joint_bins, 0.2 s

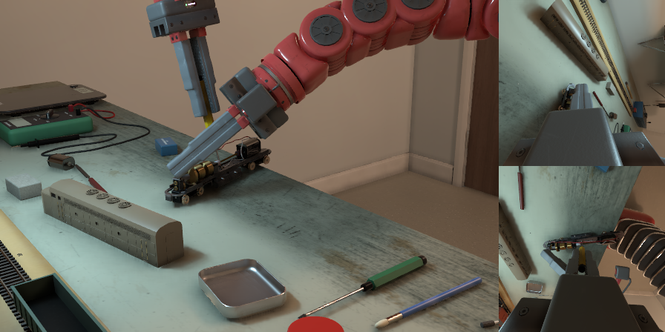R joints 54 36 -31 -12 33 -20 71, 581 -239 953, -9 22 -97, -99 -11 7, 10. L joints -29 9 -9 15 -48 -13 110, 653 -186 899, 79 -22 -57, 43 -45 78, 0. Torso joints 830. Camera 991 447 1140, -54 -78 -32, -82 58 -3

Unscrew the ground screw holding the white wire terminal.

128 128 128 128 128 128 128 2 128 128 128 128 128 128 128 0 128
